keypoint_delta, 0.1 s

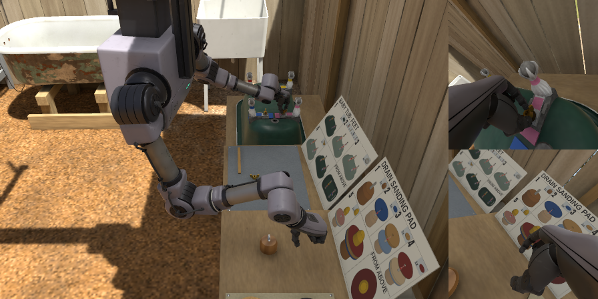R 223 943 790, 0 100 0, 94 0 35, 30, tips 15 15 124, 23 77 125, 5 43 74, -11 40 66, -27 38 59. L 265 1054 1711, 3 100 1, -61 3 -79, 3, tips 16 -34 124, 21 -59 125, 5 -45 63, -12 -43 56, -28 -40 51. Base. Camera 1111, -2 60 80, 100 3 0

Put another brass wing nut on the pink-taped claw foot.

R500500500504500501496500498t500500500i500500500m500500500r500501499l500500500 L500501500503499504498499496t501487496i499514494m500500500r500500500l500500500 B500500500
